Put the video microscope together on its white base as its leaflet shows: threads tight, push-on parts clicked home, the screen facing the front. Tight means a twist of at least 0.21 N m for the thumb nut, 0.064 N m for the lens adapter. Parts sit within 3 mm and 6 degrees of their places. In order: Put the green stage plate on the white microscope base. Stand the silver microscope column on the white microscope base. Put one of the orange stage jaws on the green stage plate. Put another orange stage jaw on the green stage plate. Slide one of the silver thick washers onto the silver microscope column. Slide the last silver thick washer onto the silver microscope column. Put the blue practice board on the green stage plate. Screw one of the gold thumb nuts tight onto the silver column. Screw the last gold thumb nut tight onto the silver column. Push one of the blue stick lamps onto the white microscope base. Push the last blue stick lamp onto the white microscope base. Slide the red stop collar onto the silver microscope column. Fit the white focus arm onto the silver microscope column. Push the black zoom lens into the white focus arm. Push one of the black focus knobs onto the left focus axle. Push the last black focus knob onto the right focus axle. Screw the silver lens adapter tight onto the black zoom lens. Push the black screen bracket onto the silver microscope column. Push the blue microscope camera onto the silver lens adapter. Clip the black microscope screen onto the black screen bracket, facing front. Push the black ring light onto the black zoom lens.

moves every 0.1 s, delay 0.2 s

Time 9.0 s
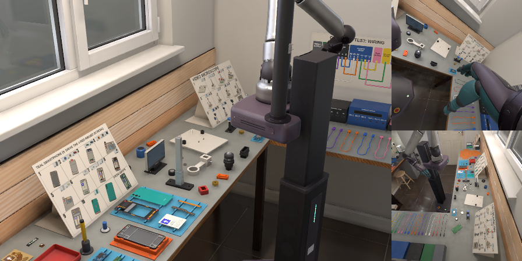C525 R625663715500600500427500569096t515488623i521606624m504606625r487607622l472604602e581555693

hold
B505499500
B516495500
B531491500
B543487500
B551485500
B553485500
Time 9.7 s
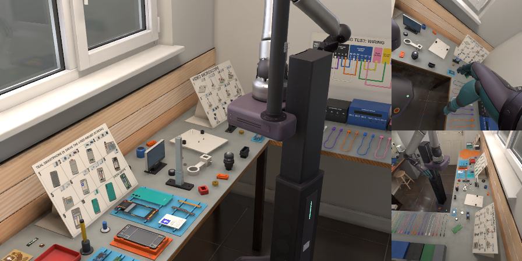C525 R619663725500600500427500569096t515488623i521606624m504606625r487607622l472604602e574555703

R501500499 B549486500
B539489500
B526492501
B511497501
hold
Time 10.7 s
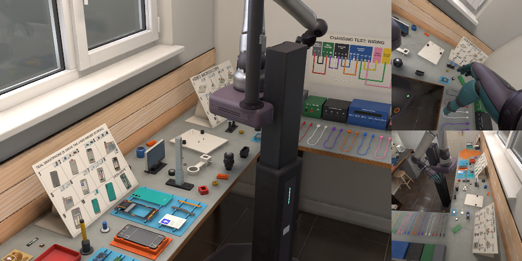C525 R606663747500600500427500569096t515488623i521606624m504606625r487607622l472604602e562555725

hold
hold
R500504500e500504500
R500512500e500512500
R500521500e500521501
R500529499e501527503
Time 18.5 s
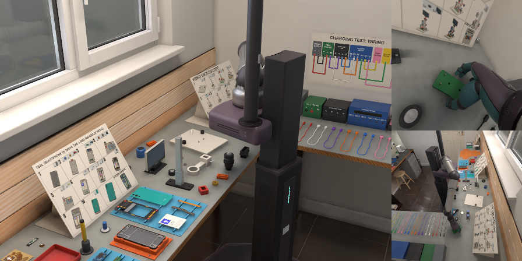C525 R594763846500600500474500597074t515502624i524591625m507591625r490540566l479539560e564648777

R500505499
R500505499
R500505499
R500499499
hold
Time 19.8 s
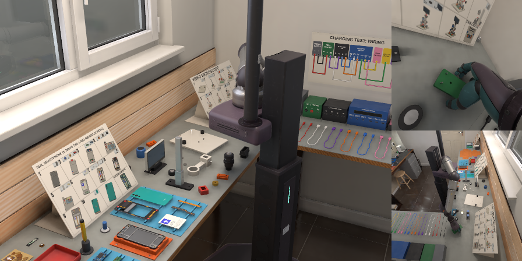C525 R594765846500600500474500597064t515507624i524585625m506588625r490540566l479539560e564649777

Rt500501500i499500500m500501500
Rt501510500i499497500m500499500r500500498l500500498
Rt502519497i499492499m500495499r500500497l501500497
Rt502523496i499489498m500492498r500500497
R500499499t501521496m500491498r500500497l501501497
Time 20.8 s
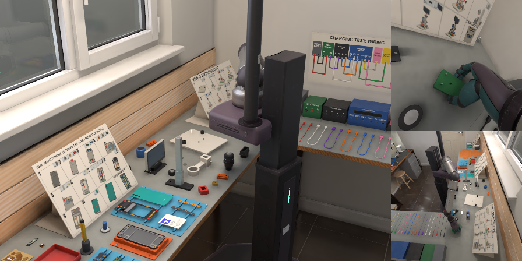C525 R594765846500600500474500597051t515515624i524580625m507580625r490540560l479540554e564649777

hold
R500497498
R498491496r499501499l500501499
R494484490500499500500
R483479477500496500500
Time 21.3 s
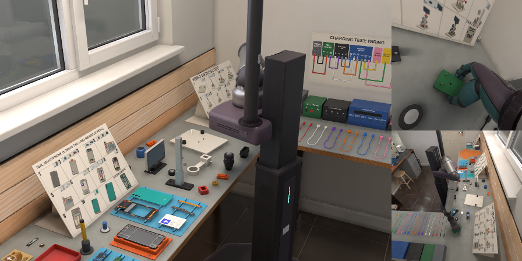C525 R594765846500600500474500597051t515514624i524580625m506580625r490541557l478541552e564649777

R473476463500493500500t502524495r500502499l500500499
R465475452500490500500
R462476447500489500500
R460477445500489500500
R459478445499489500500
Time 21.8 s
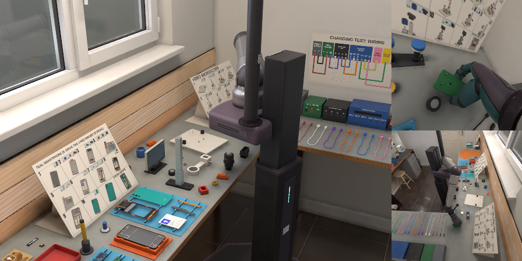C525 R584756831500600500465500594051t515514624i524580625m506580625r490543556l478541551e556633775

R457479446499488500500
R455482447499488500500
R450487450499488500500
R446493455499488500500e467484488
R442500461500489500500
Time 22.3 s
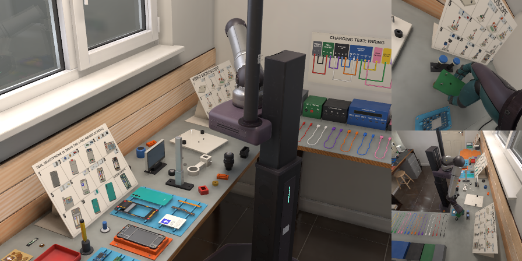C525 R565748809501600500450500586051t515515624i524580625m506580625r490543556l478541551e546618769

R439505465500489501500
R437508468500489501500
R437510469500489500500
R437510470500489500500
R437511471500489500500e459506485
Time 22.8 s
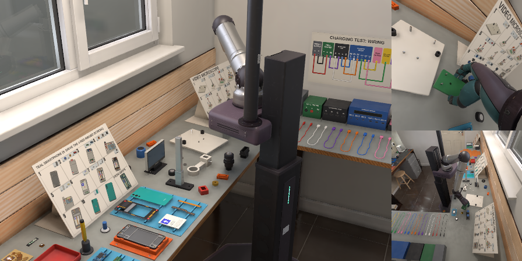C525 R540750794500600500436500577051t515515624i524580625m506580625r490543556l478541551e530616765

R437511471499489501500e459507484
R439510472500489501500e461507483
R447509475500491501500
R458509479500493500500
R475511487500496500500
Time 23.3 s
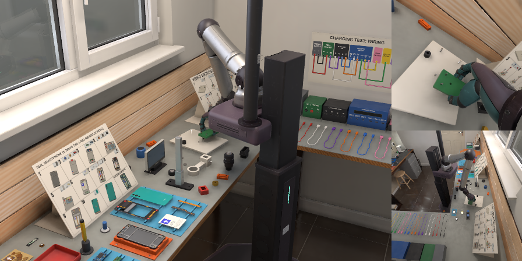C525 R513754783500600500425500566050t515515624i524580625m506580625r490543556l478541551e514619758

R488512494
hold
R500504500
hold
hold
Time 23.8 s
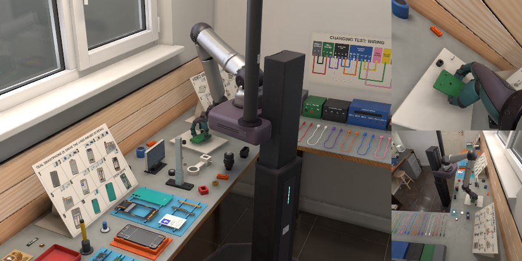C525 R507758780500600500423500563051t515515624i524580625m506580625r490543556l478541551e509622757

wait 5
R501499500
hold
hold
R501499500500499500500
R501500501
R502501502499498499500
R502502501
R501503500
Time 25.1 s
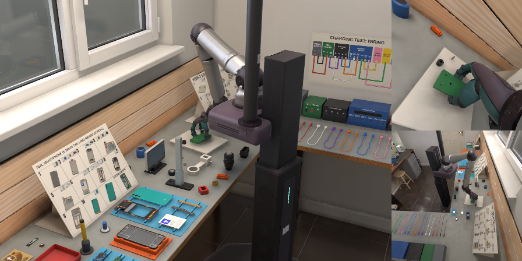C525 R507759780500600500422500563051t515515624i524580625m506580625r490543556l478541551e510623757

R501504500
R500505500
R501505500
R501499500
hold
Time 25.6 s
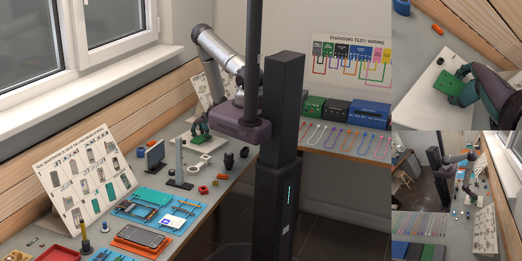C525 R507760780501600499421502562051t516514624i524579625m506580625r490543556l478541551e510624758

hold
hold
hold
hold
R500496500
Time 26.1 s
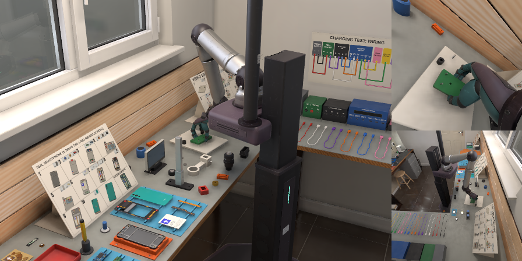C525 R507760780501600499421502562051t516514624i524579625m506580625r490543556l478541551e510623758

R500494500
hold
hold
R501498499
hold
R501499499
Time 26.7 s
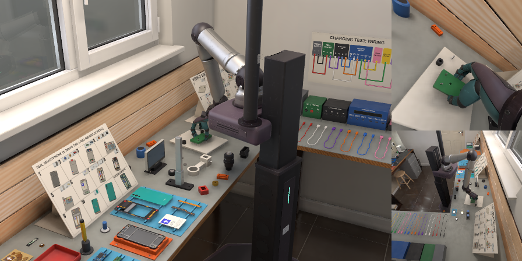C525 R507759780501600499421501562051t516514624i524579625m506580625r490543556l478541551e510622757

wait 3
R501500498
R501502498500499501500
R501503498
R501504499
R500504500
R500504500
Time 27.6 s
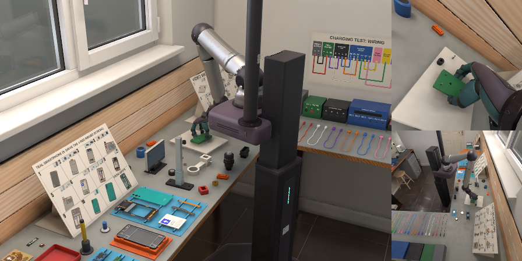C525 R507760780500600499421501561051t516514624i524579625m506580625r490543556l478541551e510623758

R501505499
R501504499
hold
hold
Rt500518497i500490499m500493498
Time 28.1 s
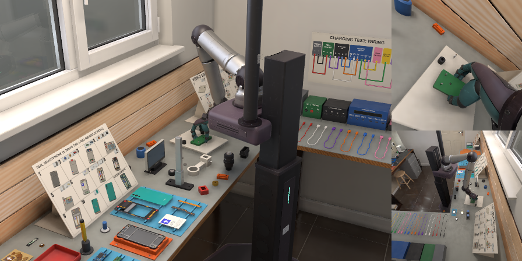C525 R507761780500600499421501561050t516514624i524579625m506580625r490543556l478541551e510625759

R501500499t500506500i500497500m500497500
R501499499t500499500i500501500m500501500
Rt500497500i500503500m500503500
R501498499t500496500i500505500m500505500
R501497499t500492500i500508500m500508500r500498504l501499504
R500493499t500494500i500505500m500506500r500499503l500499503
R499488495500498500500t500497500m500502500r500498506l501498506
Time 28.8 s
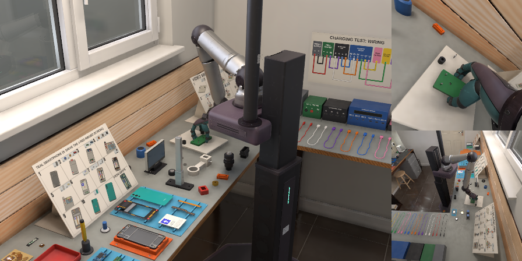C525 R507761780500600499421501561063t515508625i524586625m506586625r490543557l478541552e510625759

R495485483498492501500r500499504l500499503
R491485470496486503500t500501500r500500504l500500503
R488488459495482504500r500500502l500500502
R487491454494480504500r500500502
R486492452493479504500r500500502l501500501
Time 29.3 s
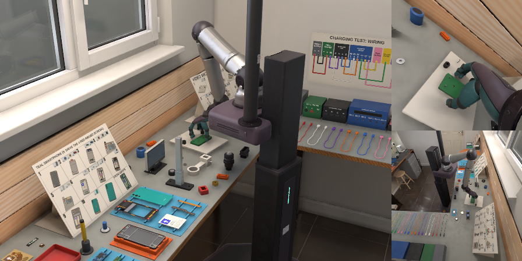C525 R505756771498600495414501550067t515506624i524588625m506588625r490541564l478540558e511619757

R486493452493478503500r500500502l501500501e495496494
R487494455492478503500r500499501e492497493
R488495458492478503500
R489496462491478502500
R490497466491478502500
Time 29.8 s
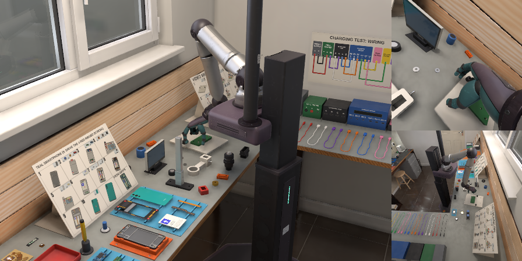C525 R499753752497599484402500521067t515506624i524588625m506588625r490540566l479539559e509618754

R492499470491478501500
R493500473491479500500
R494500475491479499500
R495500476491479499500
R495500476491479498500
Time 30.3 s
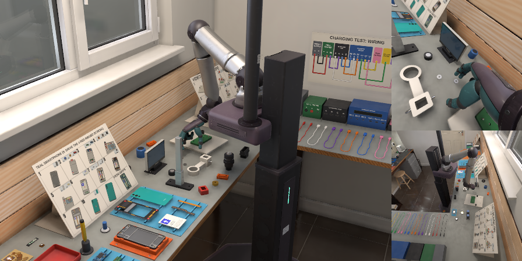C525 R495753738503596472401500489067t515506624i524588625m506588625r490540566l479539559e505618752

R494500476491479498500
R493500475491478497500
R493500473492478496500
R491498470492478496500
R488496465492479496500
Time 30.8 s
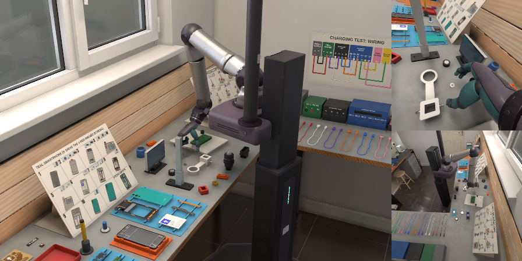C525 R493753727517591463409500458067t515506624i524588625m506588625r490540566l479539559e497621746

R484494459492479495500
R480491454493479495500
R477489449494479494500
R474487445494479494500
R473487443494478493500
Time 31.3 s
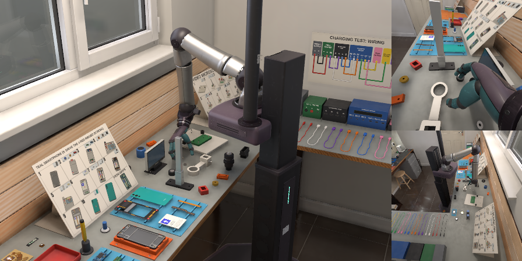C525 R486750710536585462427500432067t515506624i524588625m506588625r490540566l479539559e486622731

R474487443494479493500
R478489448495481494500
R483491455496484495500
R491496468498489496500
R497501480499494498500
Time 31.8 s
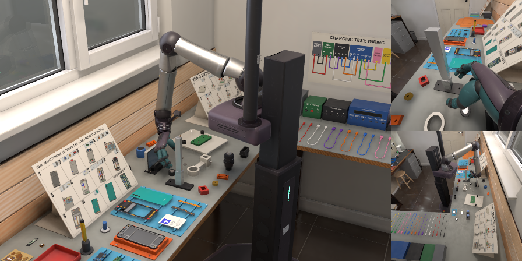C525 R476745687554578469450500413067t515506624i524588625m506588625r490540566l479539559e477622711

R501502490
hold
hold
hold
hold
R505505498t500512500i500488500m500488500
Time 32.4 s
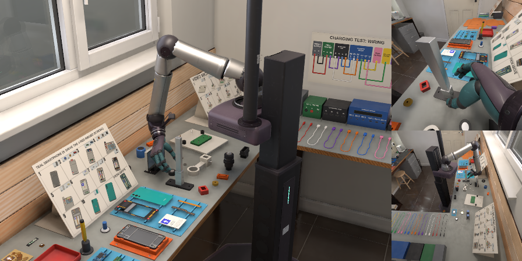C525 R476745682557577471455500411067t515506624i524588625m506588625r490540566l479539559e476624707

R510511497500499500500
R516519494t500511500i500488500m500488500
R519523492t500510500i500488500m500488500
R518521492t500509500i500488500m500488500
R514515494t500510500i500487500m500488500
R509508497t500511500m500489500
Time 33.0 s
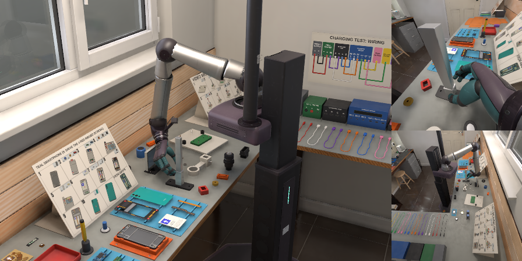C525 R481752680558577472455501411033t515522625i524570626m506570625r490540566l479539559e474629707

Ri500494500m500495500
Rt500509497i499495498m500497498r500500499
R502501500t501518493i498491496m500493495r500500497l500500498
Rt502526490i497487495m499489494e500503503
Rr500500497l501500497
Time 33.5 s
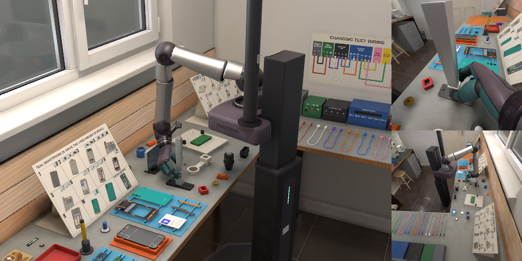C525 R483754679558577472455500411020t515527625i525562626m506562626r490540565l479539559e474631708

Rt503526491i497486495m499488495r500500497
Rr500500497l501501498
Rr500500497l500500498
hold
Rr500501497l500500498
hold
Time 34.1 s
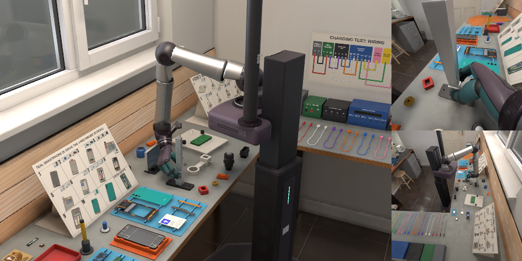C525 R483755679558577471455500411018t515528624i523561625m506561625r490540559l479540554e474631708

hold
R501494502500501500500r499501499l500501499
R501487507500503500500
R502481521500509500500
R503478534500515500500r500501499l500501499
R505478546500520500500
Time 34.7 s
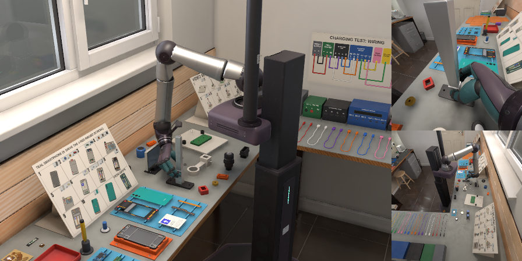C525 R483752681557577469452500412018t515528624i523561625m506562625r490541557l478541552e475628710

R505479551500522500500
R505480552500523500500
R505482553500523500500
R505485553500523500500
R506489554500523500500e525494538
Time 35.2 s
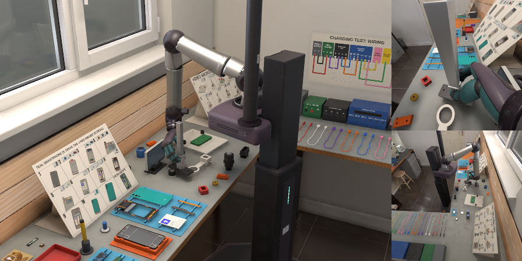C525 R484743701544577453427500431018t515528624i523561625m506561625r490542556l478542551e483621726

R506492555500523500500
R506495555500524500500
R506497555500524500500
R506499556500523500500
R506499556500523500500
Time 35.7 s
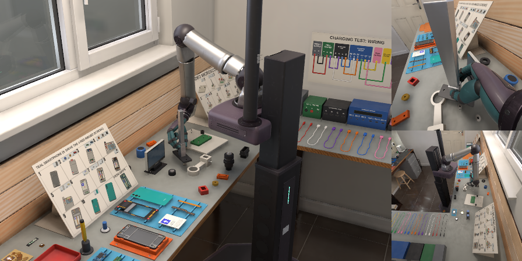C525 R485741724526577441408501461018t515528624i523561625m506561625r490542556l478542551e493620741

R506499555500523500500
R506499555500523500500
R506500554501523501500
R506500555501523500500
R506499555501524500500
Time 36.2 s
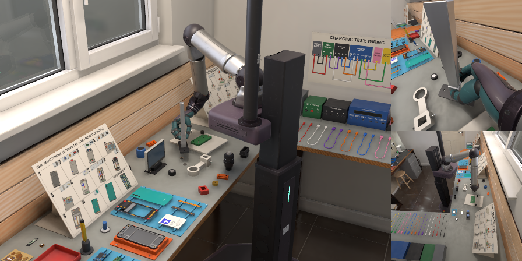C525 R486741747505576436400501493018t515528624i523561625m506561625r490542556l478542551e503623752

R506499554500524500500
R506499553500524500500
R506499554500523500500
R506499554501523500500
R506499553501523500500
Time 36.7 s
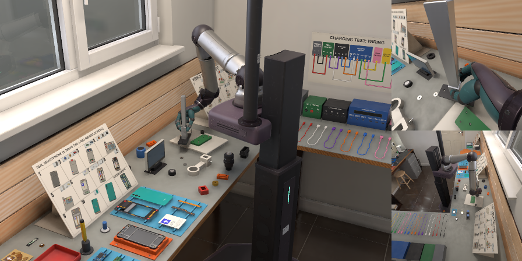C525 R487741771483576438404501528018t515528624i523561625m506561625r490542556l478542551e512625760

R505500551501523500500
R505501546500521500500
R504503539500518501500
R503505527500512500500
R502507515501507500500
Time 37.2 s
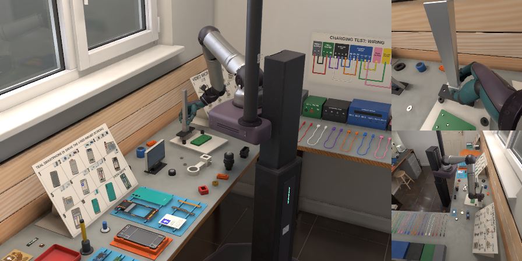C525 R488742792464576446417501556018t515528624i523561625m506561625r490542556l478542551e519628765

R501506506
hold
hold
R500498499
hold
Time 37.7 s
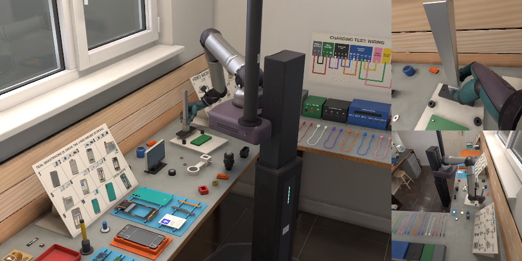C525 R488744796461577449421500561018t515528624i523561625m506561625r490542556l478542551e520630766

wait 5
R501499500500501501500
R501500500
R501502500
R500503500
R500504499
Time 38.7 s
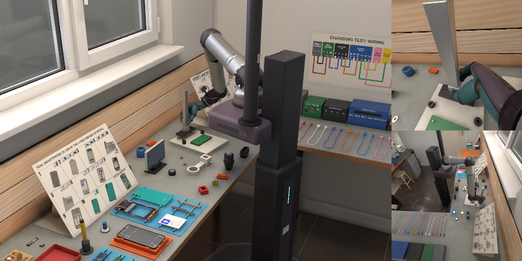C525 R488745796460577450422500562018t515528624i523561625m506561625r490542556l478542551e520631766

R500504499
R501504499
R501504500
R501504500
R500503500
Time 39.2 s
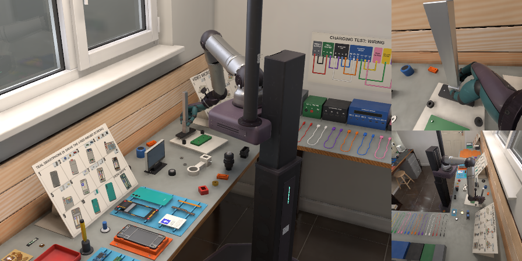C525 R488747797460577450422500562018t515528624i523561625m506561625r490542556l478542551e520633767

R500503499
R500503499
R500504499
R500503500
R500503500
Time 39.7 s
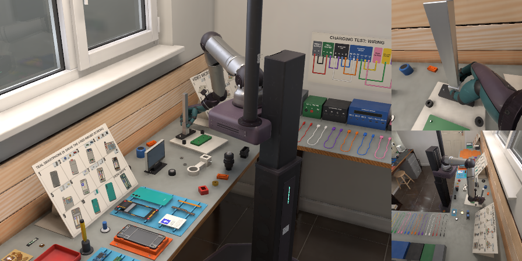C525 R488749797460576450422500562018t515528624i523561625m506561625r490542556l478542551e520635767

R500502500
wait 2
R501500500t502520494i499490497m500491497r500501500
Rt501507498i500497499m500497499
Rt500499500i500501500m500501500r500499500
R501499500t500497500i499503500m500503500r500499500
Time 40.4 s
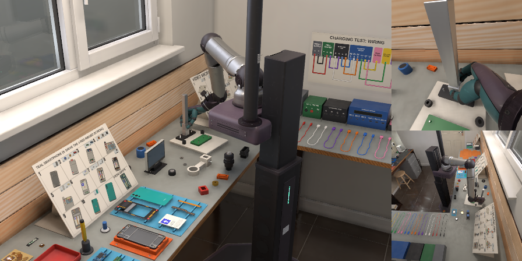C525 R488750797460576450421500562019t515528624i524561625m506561625r490543556l478542551e520636768

R501498500t500496500i499505500m500505500
R502497501t500485500i500517500m500517500r500500503l501498502
R504493503t500475499i500526500m500526500r500499504l501497503
R506487506t500480500i501523500m500523500r500499507l500498505
R510472510501498499500
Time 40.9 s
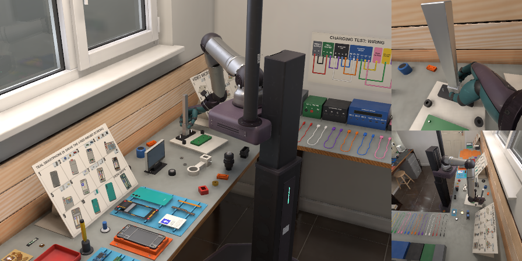C525 R488750797460577450422500562044t515516625i523574626m506574625r490541558l478540552e521636768

R512457512502495498500t500498500r500500504l501500503
R509442507506489496500l501500502
R503434499508485495500r500500502
R498429492511482494500l500500502
R496430488511480494500
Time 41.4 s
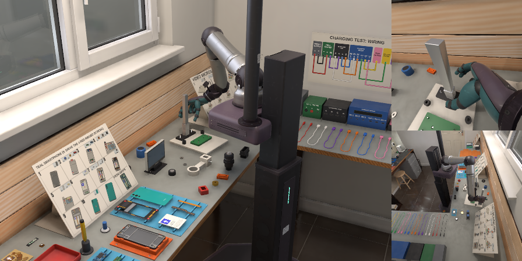C525 R492735801466580450417499556076t515501624i524592626m506592625r490541565l479539558e520622763

R493439485512480494500
R489452483512480495500
R483472479513479496500
R477491475513479497500
R471508471514479498500
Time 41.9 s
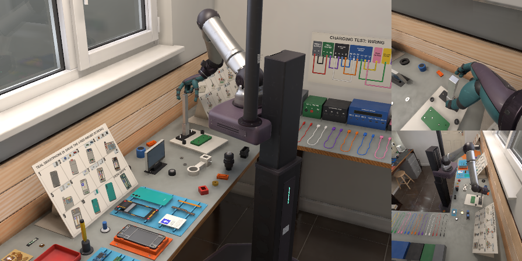C525 R490710796486590459405499530076t515501624i524592626m506592625r490540566l479539559e515603749

R468520468514480498500
R466527466515480499500
R466529466515480500500e482504486
R466531469514480501500
R468532473514480502500
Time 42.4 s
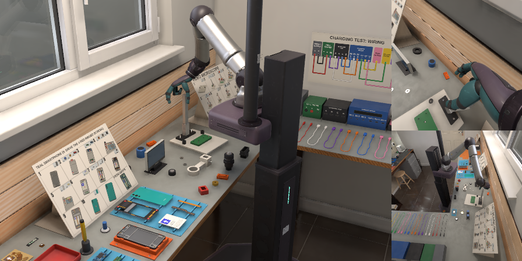C525 R477715784499597476400499500076t515501624i524592626m506592625r490540566l479539559e507602741

R469533479514480503500
R470534485514480503500
R471536492514480504500
R472538497513480505500
R473539501513480506500
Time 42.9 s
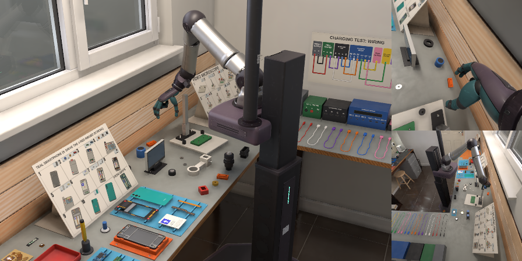C525 R463730776500600496404499471076t515501624i524592626m506592625r490541566l479539559e499609739

R473539503513480506500
R474538503513480507500
R475537503512481507500
R478534502510483507500
R483530502508485507500
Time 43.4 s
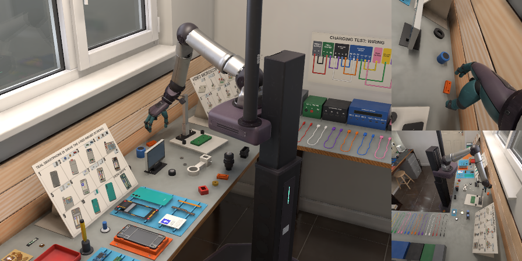C525 R451747777490599514418500443076t515501624i524592626m506592625r490541566l479539559e493624743

R489524501506490505500
R494518501504494503500
R498511501
R500505500500499501500
hold
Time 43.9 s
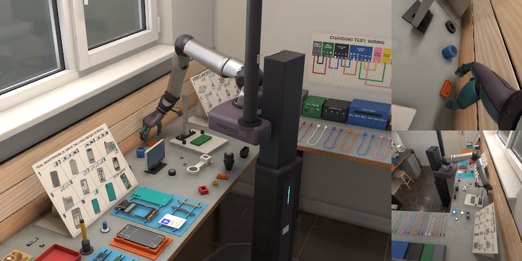C525 R444758778480596521428500430076t515501624i524592626m506592625r490541566l479539559e492634745

hold
hold
R503506501t500512500i500489500m500488500
R504513502501500501500
R504517502t500511500i500490500m500488500
